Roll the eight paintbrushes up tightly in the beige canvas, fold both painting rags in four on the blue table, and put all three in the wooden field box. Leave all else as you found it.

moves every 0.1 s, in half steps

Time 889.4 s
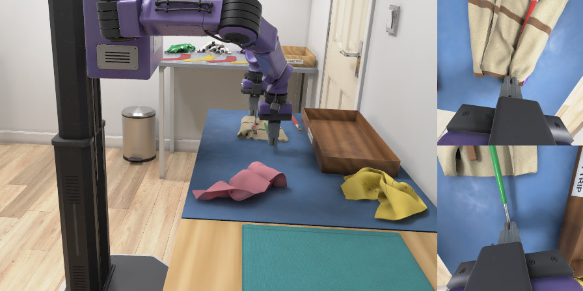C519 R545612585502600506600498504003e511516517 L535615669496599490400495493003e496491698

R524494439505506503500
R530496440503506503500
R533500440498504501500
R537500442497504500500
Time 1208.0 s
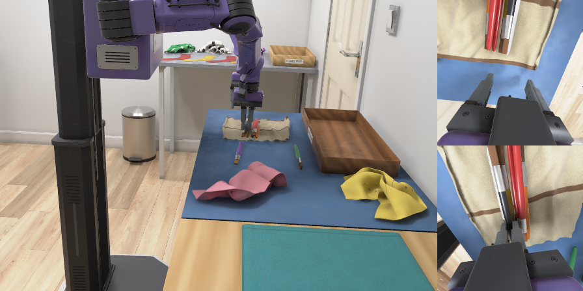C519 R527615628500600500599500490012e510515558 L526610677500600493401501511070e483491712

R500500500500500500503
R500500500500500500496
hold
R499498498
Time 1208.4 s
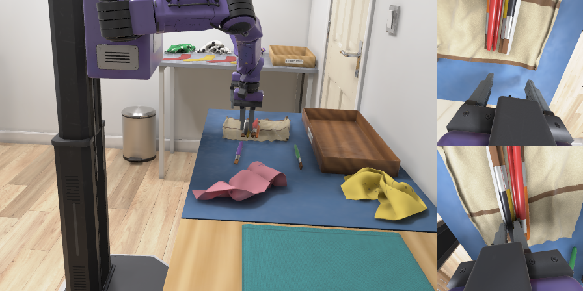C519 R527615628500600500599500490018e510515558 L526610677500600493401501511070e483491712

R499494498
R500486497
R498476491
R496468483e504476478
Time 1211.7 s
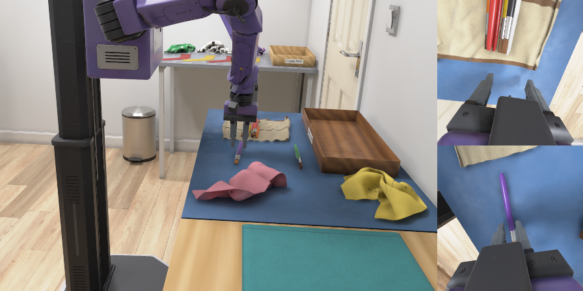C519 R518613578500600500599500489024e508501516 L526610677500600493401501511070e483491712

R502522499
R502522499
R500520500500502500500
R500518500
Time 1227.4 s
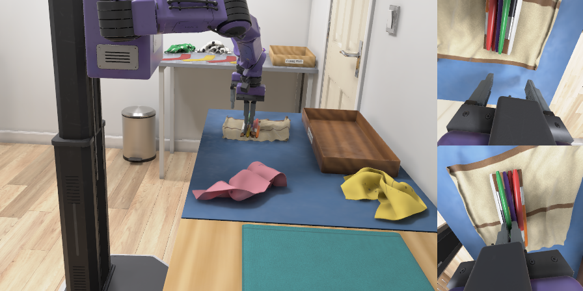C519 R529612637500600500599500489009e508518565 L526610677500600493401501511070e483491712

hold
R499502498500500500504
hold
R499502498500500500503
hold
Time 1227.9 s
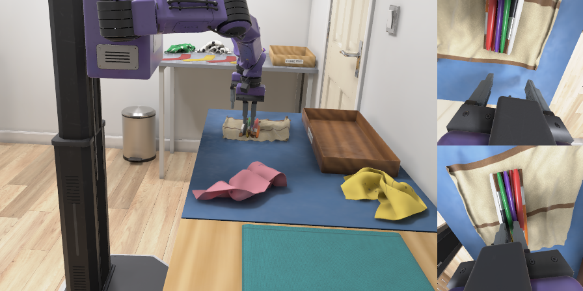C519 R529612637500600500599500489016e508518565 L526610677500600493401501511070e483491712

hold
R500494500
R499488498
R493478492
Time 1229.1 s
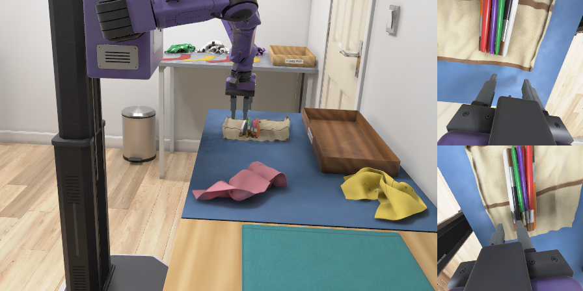C519 R520606628501600503599499489029e510507554 L524610675498600493401499510056e483490711

R460504463501500502504 L465498475501500504495
R460508463 L465500472
R460510466503500500505 L466500474501500504495
R461514470e501492480 L466502474501500504500
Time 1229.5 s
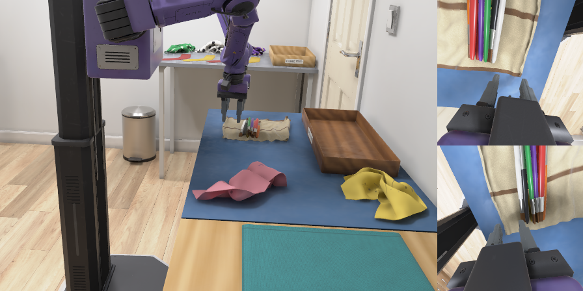C519 R513607621501600504599500489038e511503550 L517610671496600494401497510046e484487708

R464518473503500500503 L466502474501500504494
R473518481 L473502478501500504500
R482514489 L480500483501500504500
L489500488
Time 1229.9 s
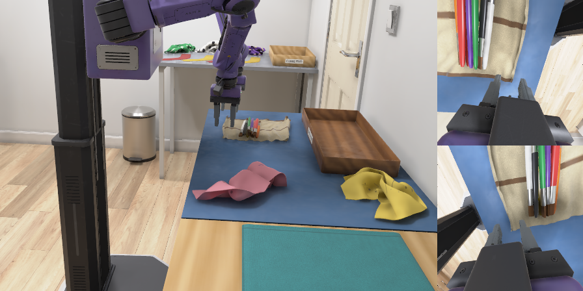C519 R508609618501600505599500489041e511503549 L513610667494600494401495510040e486486705

L495500494
hold
hold
R503500500500500500503 L503498500500500500504e497504508
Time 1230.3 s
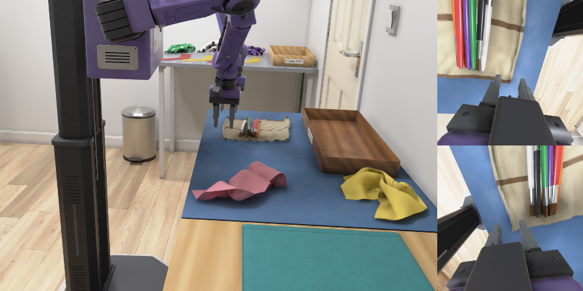C519 R507610617500600505599500489041e511503549 L512610666493600495401494510040e486486705

R507496499500500500511 L507496499500500500512
R517494501503500500500 L517492496499500498500
R525490505503500500509 L525490492497500497508
R532490506 L531488487
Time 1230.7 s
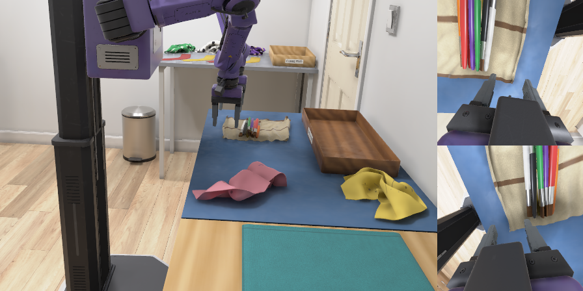C519 R509609617500600506599500489061e511503548 L514610666493600494401494510060e486486706

R536490508503500500508 L534488484497500497508
R539492511 L537490481497502497500
R540494513504500499507 L538494480497500497508
R539496514e505518496 L537498478497500497500
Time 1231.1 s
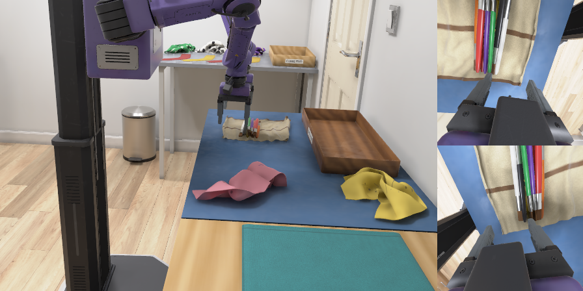C519 R516608619500600507599501489076e511504547 L520608663495600493401496511076e488487705

R539500514504500499505 L536500477496500498504
R539504514 L534504475495500497500
R539508514 L533508477
R536514514503500500500 L533514477497500497500
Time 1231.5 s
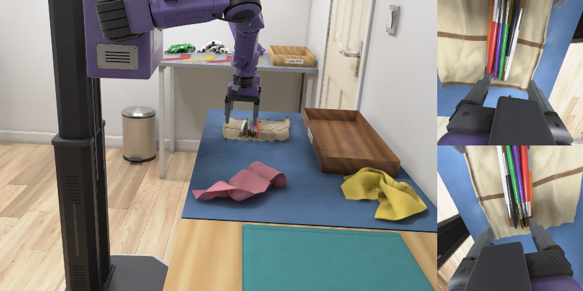C519 R522608622500600509599501489081e512508547 L526608659496599490401497511080e491489703

R533520514 L530518479497500497500
R529526512504500499500 L527526482496500495500
R522532510 L521530484
R517534507 L514534488497500497500e518528493
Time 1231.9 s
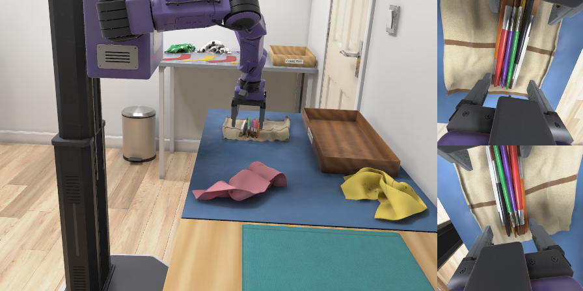C519 R527612624500599511599501489081e513512549 L531612655498599489401499511080e495493700

R510532505502500499500 L508532493497500497500
R507526502 L505526496
R501518502 L504516499
L500508500
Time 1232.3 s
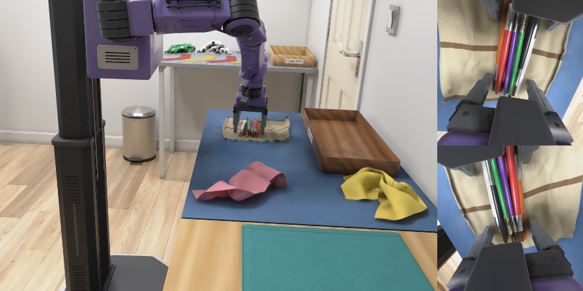C519 R529617625501599512599501489081e513516550 L532617655499599488401501511080e497496699

hold
R500500500
L500500500
hold
hold
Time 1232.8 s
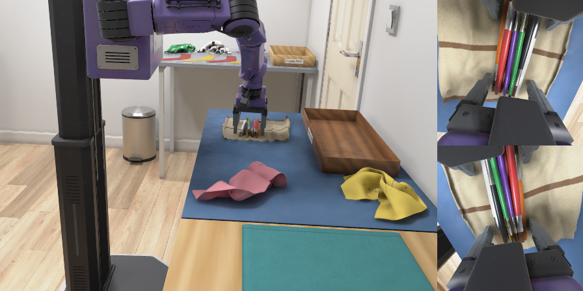C519 R529617625501599512599500489081e512516550 L532617655499599488401501511080e497497699

R502500499501500502497 L502500499500500500497
L502500499500500500496
R504500499500500500497
L504500499500500500497
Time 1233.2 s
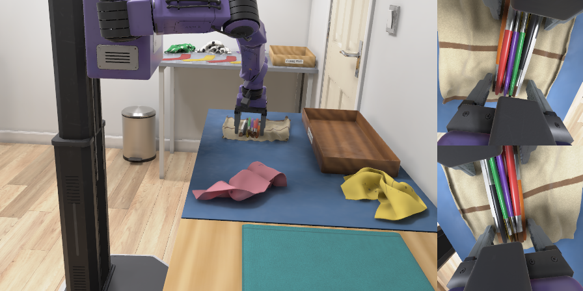C519 R529617625500599512599501489075e513517550 L532617655499599488401501511076e497497699

R503500500500500500497
L503500500500500500497
R500500500500500500497
L500500500500500500497
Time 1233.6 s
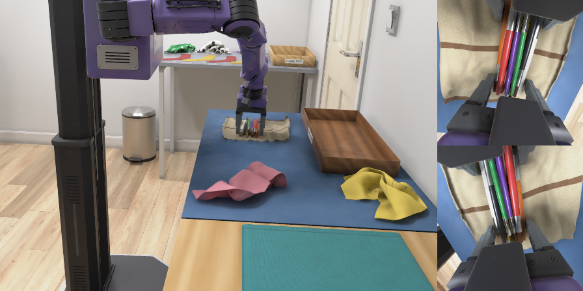C519 R529618625500599512599501489069e513517550 L533617655499599488401501511067e497497699

R502500499500500500497
L500498500500500500497
R502500499500500500497
R502500499 L502498499500500500497
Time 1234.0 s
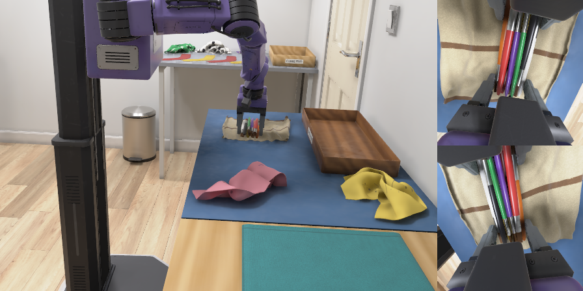C519 R530618625500599512599501489063e513517550 L533617655499599488401501511064e497497699

L502500499
R503498500502500499497 L502500499500500500497
hold
R501500502500500500497 L501500502
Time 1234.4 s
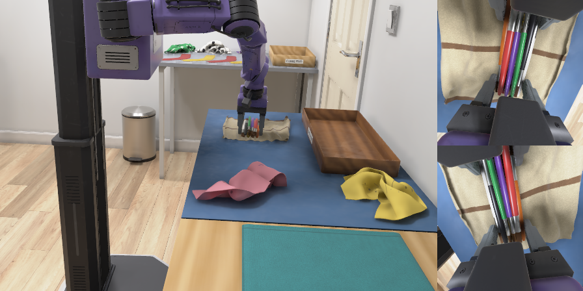C519 R530617625501599512599500489057e513517550 L533617654499599488401501511058e497497699

R500500500
R500500500500500500497 L500500500500500500497
L500500500500500500496
R502500499500500500497
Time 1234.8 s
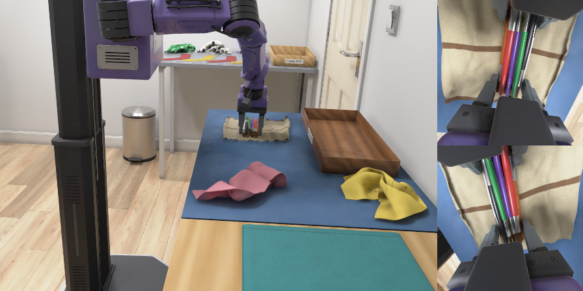C519 R530617625501599512599500489051e513517550 L533617655499599487401501511054e497497699

L502500499500500500497
R503500500
hold
hold
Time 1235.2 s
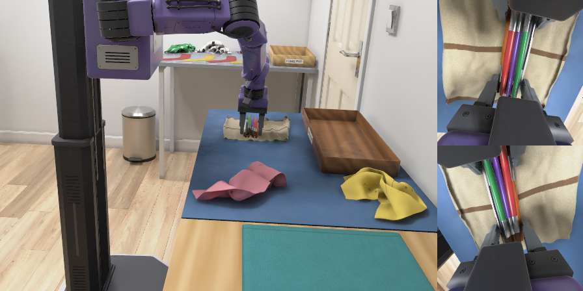C519 R531617625501599512599501490051e513517550 L534617654499599487401501511051e497497699

L500500500
hold
hold
R499500498500500500505 L500500500500500500505
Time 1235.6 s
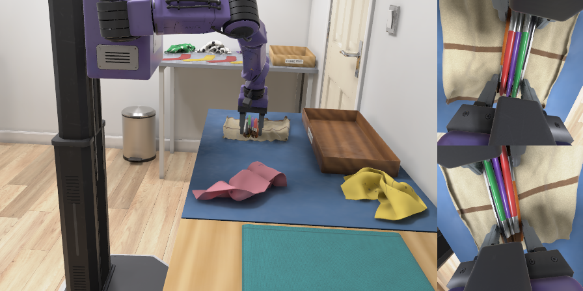C519 R531617625501599512599501490051e513517550 L534617654499599487401501511051e497497699

Re502508496
hold
hold
R502498499500500500506 L500498500500500500506
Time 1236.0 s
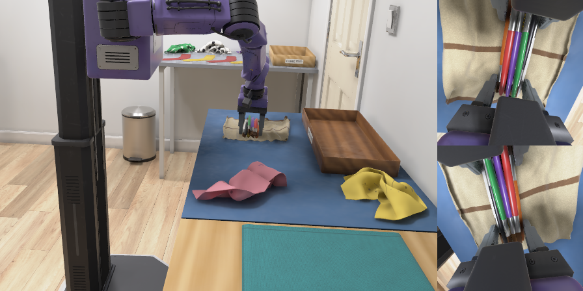C519 R530617625501599512599501490062e513518549 L534617654499599487401501511062e497497699

R502496499 L500496500
R500494500 L500494500
R500490500 L500490500
R500484500 L498484501
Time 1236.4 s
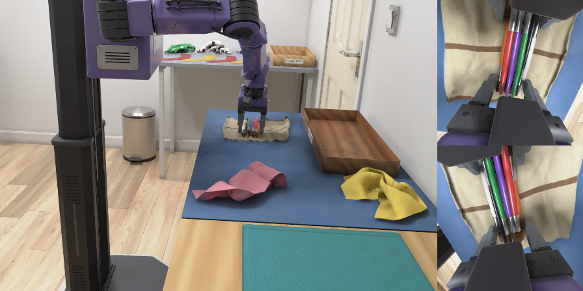C519 R530616625501599512599501490062e513517549 L534616655499599487401501511062e497497699

R497476500 L496476501502498499500
R492470497497498500500 L493468504503498500500
R485464495 L487462506503498500500
R478462493497498500500 L479462510503498500500
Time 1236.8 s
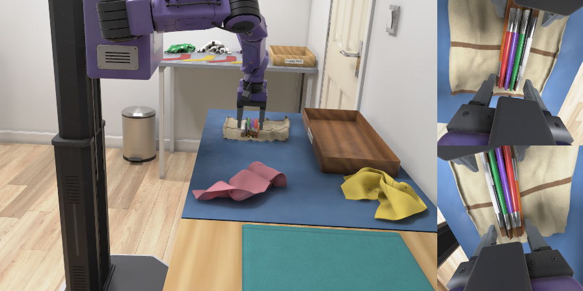C519 R529611624501599511600500490062e513513548 L532611655500599489400501510062e495493700

R471466491497498500500 L472466514503498500500
R465472491496498501496 L466474516504496502496
R461480486496498501500 L463482519
R458490486496498501500e498480491 L459490520506498500496e478478511
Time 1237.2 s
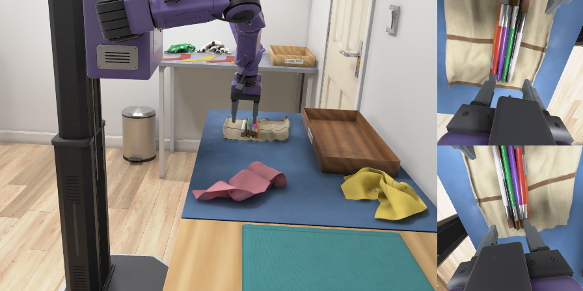C519 R523607622501600509600500491058e512507547 L527607658499600490400500508054e491487701

R457498484497498500496e499486493 L457498521e479484513
R456504486497496500500 L457504521504498499496
R457510484497496500496 L457510521503498500500
R458518486496498501500 L459516520503498500496
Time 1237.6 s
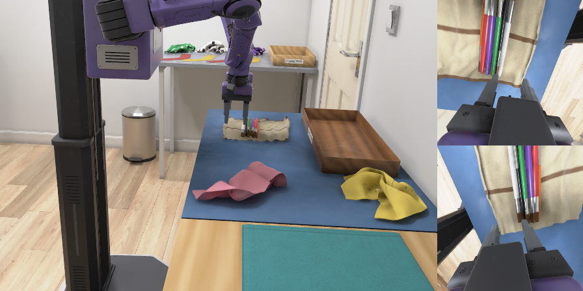C519 R517607620501600508600500493050e512505546 L520607661500600492400501507050e487485703

R463526487496498501496 L463522519504498502500
R467530489496498501500 L466530516504498502496
R471534491497498500496 L471536515504496502500
R477536491497498500500e502520511 L478538511503498500496
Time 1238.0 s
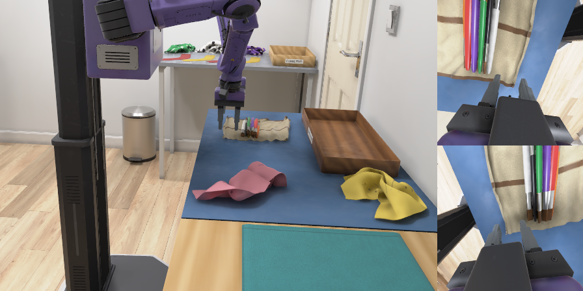C519 R510613618500600505600500494042e511505549 L514613664499600495400500505038e489485701

R483538493497498500496 L485538507503498500500
R490532495497498500500 L491532505503498500496
R496524498497498500496 L494524502
R499514498 L498514501502500499496
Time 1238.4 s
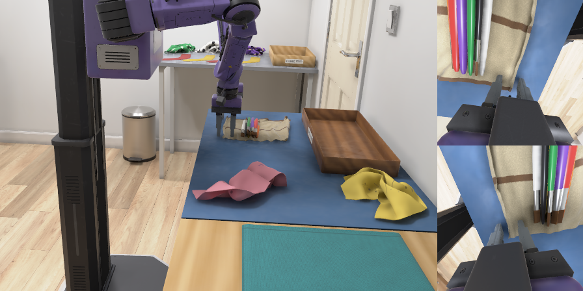C519 R509618617500600503600500495034e512509550 L512618665499600496400499504030e493487698

R500506500500500500496
L500500500500500500496
R500500500500500500496
hold
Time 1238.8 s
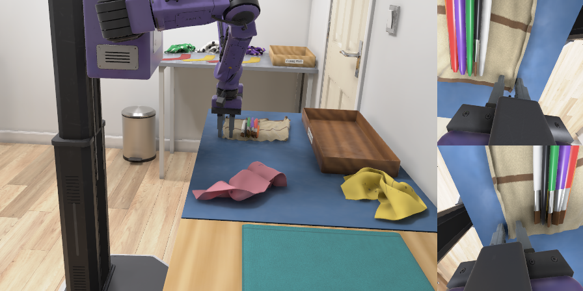C519 R509618617500600503600500495026e512509551 L512618665499600496400500505026e493487698

L500500500
R500500500500500500496 L500500500500500500496
hold
R500500500500500500496 L500500500500500500496
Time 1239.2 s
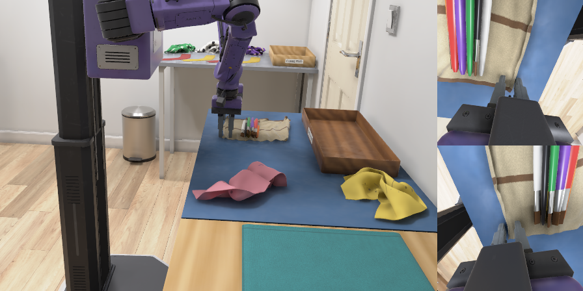C519 R509618617500600503600500495022e512509551 L512618665499600496400500505022e493487698

hold
L500500500500500500497
hold
hold
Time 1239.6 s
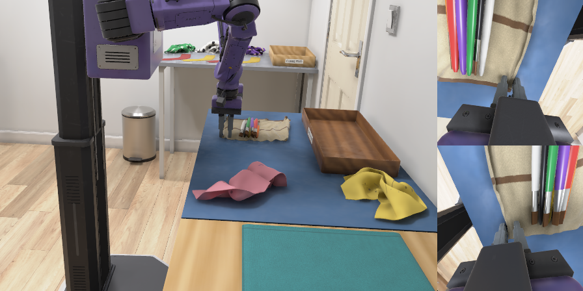C519 R509618617500600503600500495018e512509551 L512618665499600496400500505015e493487698

hold
R500500500500500500496 L500500500500500500496
hold
R500500500500500500496 L500502500500500500497
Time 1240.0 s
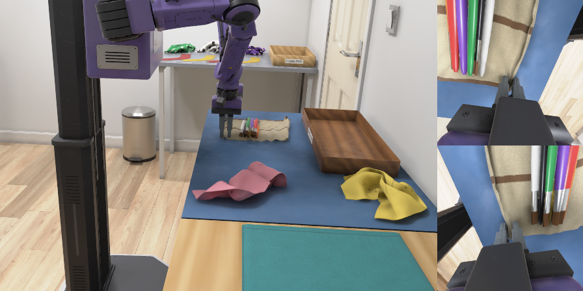C519 R509618617500600503600500495010e512509551 L512618665499600496400500505008e493487698

hold
R500500500500500500497
hold
R500500500500500500505
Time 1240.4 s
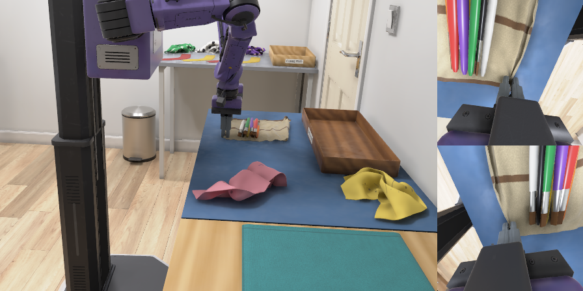C519 R509618617500600503600500495004e512509551 L512618665499600496400500505008e493487698

hold
R500500500500500500497 L502500499500500500497
hold
R502500499500500500497
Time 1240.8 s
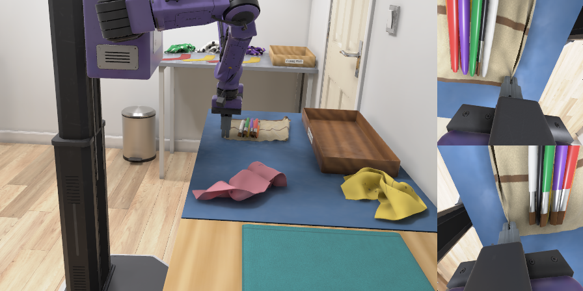C519 R509618617500600503600500495003e512509551 L512618665499600496400500505004e493487698

hold
L500502500500500500497
R500500500500500500506
hold
L500502500500500500506
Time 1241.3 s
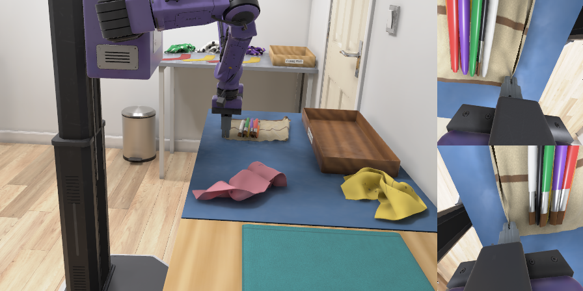C519 R509618617500600503600500495003e512509551 L512618665499600496400500505003e494487698

hold
hold
hold
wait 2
R500498500 L500500500
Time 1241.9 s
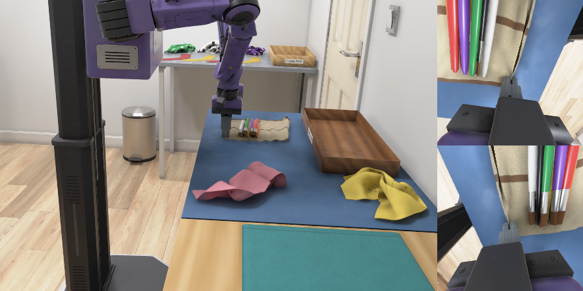C519 R509618617500600503600500495003e512509551 L512618665499600496400500505003e494487698

R500496500 L500498500
R502492499500502503500 L500494500501502502500
R502488499501504504500 L501488502500504503500
R502484499501504507500 L503484500500504506500
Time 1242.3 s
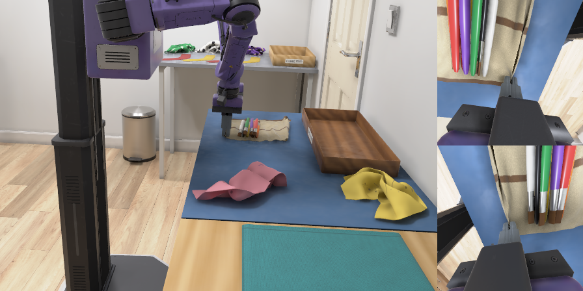C519 R509617617499600504600501494003e512509550 L513617665498600496400499506003e493487698

R502482499501506507500 L504480499501504507500
R504480499499506508500 L507478499501506507500
R507478499499506508500 L507476499501508507500
R509476498501506510500 L508474501501506510500
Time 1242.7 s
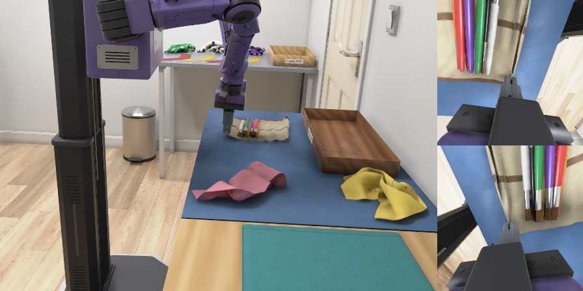C519 R510614617494600504599506491003e512508548 L514613665494600497401494509003e491486701

R510476499501504510500 L510474499501504510500
R511478498501502510500 L513474499501502510500
R514478498501500510500 L514476498501502510500
R514480498501500510500 L516478497501500510500
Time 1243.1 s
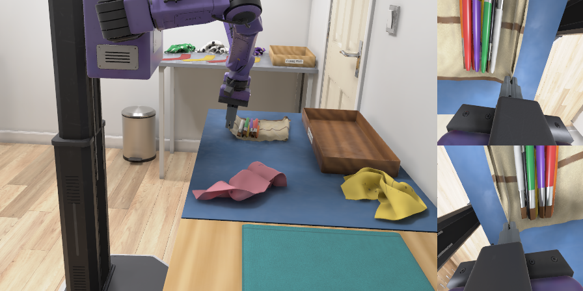C519 R512610617489599504599512490003e512508545 L516609665488599497401489511003e489486702

R516482497499500511500 L519480497501500510500
R519482497499500511500 L521482497501500510500
R519484497501500510500 L521482497499500511500
R521486497501500510500 L524484497499500511500
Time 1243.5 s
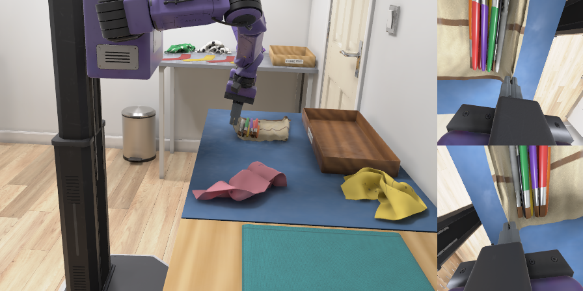C519 R515607616483598504598518490003e513509543 L519606665482598497402483511003e489487703

R521488497501500510500 L524486497501500510500
R523490496501500510500e503520492 L526488496501500510500
R523492496501500510500 L526492496502500511500
R524496495499500511500 L527496498502500511500
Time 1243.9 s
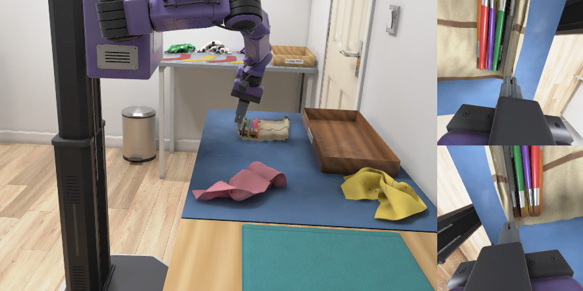C519 R519605616477597505597523490003e513512541 L523604664477597497403477510003e492489701

R526498496501500513500 L529498496502500511500
R527498498499500511500 L529498496501500510500
R524500497501500510500 L529498496501500510500
R523502496501500510500 L527502498499500511500
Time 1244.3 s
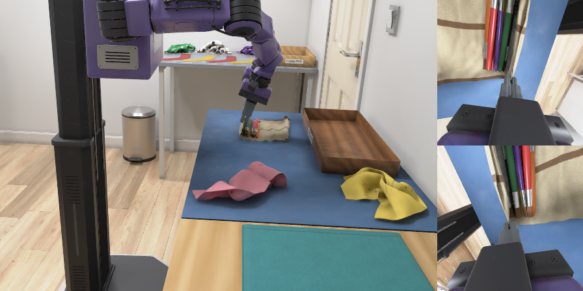C519 R523605616471596505595529490003e513515542 L528604664470596498405471510003e495491698

R523504496502500511500 L527504498499500511500
R524508497501502513500 L527508498499500511500
R524510497501500513500 L526512496502500511500
R523512499501500513500 L524514497502500514500
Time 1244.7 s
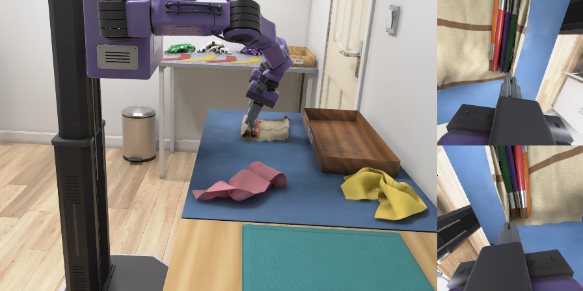C519 R528606615463593505592537490003e513519544 L533605663463593498407463510003e499496695

R521512497500500516500 L523516496502500514500
R517512498500500516500 L520516496500500516500
R514512498500500516500 L516516497500500516500
R510512499501500513500 L511514498499500514500
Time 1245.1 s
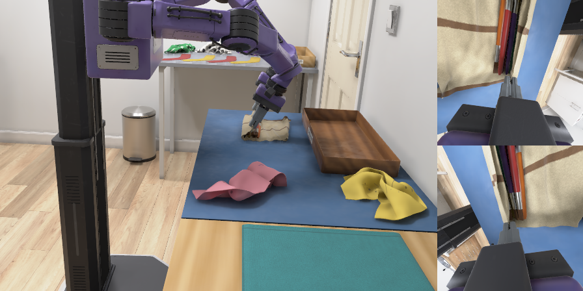C519 R531608615455589505588545490003e513525547 L536608663454589498411455510003e504502690

R507510499502500511500 L507512499499500511500
R504506499501500507500 L504510499501500507500
R502504499500500506500 L503506500501500504500
hold
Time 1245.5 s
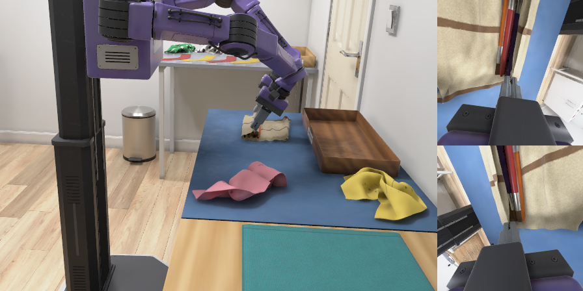C519 R531609615451587506586550490003e512528550 L537609662451587498413451510003e506506688

L500500500501500502500
hold
hold
hold
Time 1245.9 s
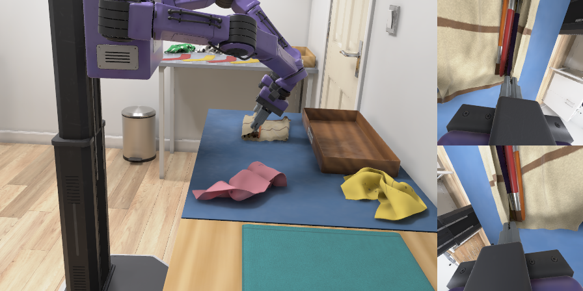C519 R531610615450587505586550490003e512528550 L537609662450587499414450510003e506506687

hold
hold
hold
hold
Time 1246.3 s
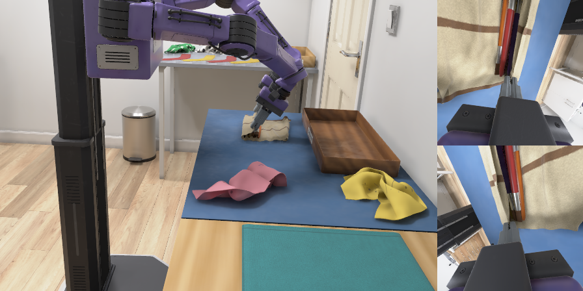C519 R531609615450587505586550490003e512528550 L537609662450587499414450510003e506506687

hold
hold
hold
hold
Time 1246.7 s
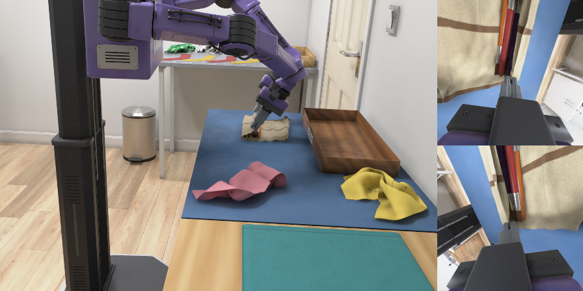C519 R531609615450587505586550490003e512528550 L537609662450587499414450510003e506506687

hold
hold
hold
hold
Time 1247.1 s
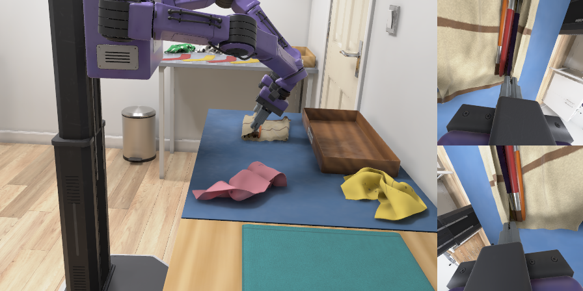C519 R531609615450587505586550490003e512528550 L537609662450587499414450510003e506506687

hold
hold
hold
hold
